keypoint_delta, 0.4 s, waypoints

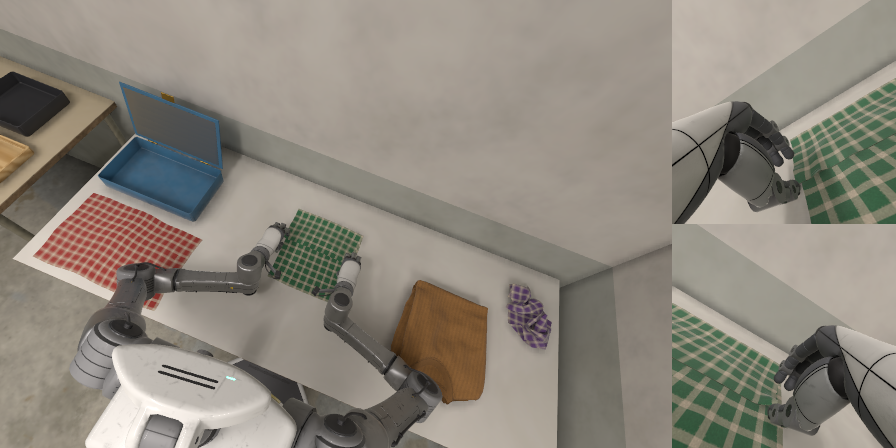R 191 1130 435, 10 88 47, 36 -48 80, 26, tips 15 30 134, 25 72 135, 7 72 136, -11 72 131. L -50 1130 529, 24 87 42, -28 48 -83, 26, tips 15 -30 134, 25 -72 135, 7 -72 135, -12 -73 131. Base. Camera 1982, 12 87 47, 99 -14 0

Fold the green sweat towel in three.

R484477470490513444494528461t500498500i500503500m500503500r500503500 L491477468472513450481529465t500504500i500496500m500496500r500498500
